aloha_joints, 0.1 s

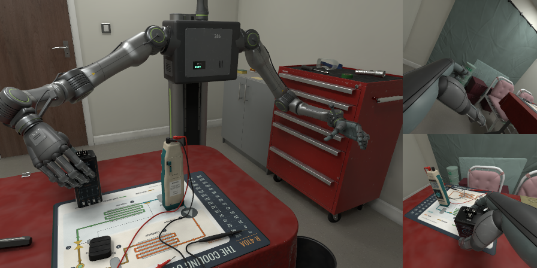R joints 28 62 52 100 -78 -21, 642 -640 109, -5 58 -82, 100 9 0, 68, tips 18 12 148, 25 98 149, 5 98 149, -15 98 145, -33 98 130. L joints 10 35 81 113 -35 -12, 687 372 42, 36 -89 -29, -92 -29 -26, 114, tips 18 13 147, 25 -124 148, 5 -124 149, -15 -125 145, -33 -123 122. Torso joints 642. Camera 1369 -644 478, -83 41 -37, 44 90 2
[0.180, 0.614, 1.417, 1.979, -0.614, -0.204, 1.00, 0.018, 0.013, 0.147, 0.025, -0.124, 0.148, 0.005, -0.124, 0.149, -0.015, -0.125, 0.145, -0.033, -0.123, 0.122, 0.496, 1.078, 0.900, 1.738, -1.358, -0.358, 0.60, 0.018, 0.012, 0.148, 0.025, 0.098, 0.149, 0.005, 0.098, 0.149, -0.015, 0.098, 0.145, -0.033, 0.098, 0.130, 0.642]

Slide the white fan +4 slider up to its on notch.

[0.180, 0.613, 1.417, 1.979, -0.614, -0.205, 1.00, 0.018, 0.013, 0.147, 0.025, -0.124, 0.148, 0.005, -0.124, 0.149, -0.015, -0.125, 0.145, -0.033, -0.123, 0.122, 0.485, 1.073, 0.911, 1.738, -1.346, -0.356, 0.53, 0.018, 0.016, 0.148, 0.025, 0.093, 0.149, 0.005, 0.093, 0.149, -0.015, 0.093, 0.145, -0.032, 0.092, 0.130, 0.642]
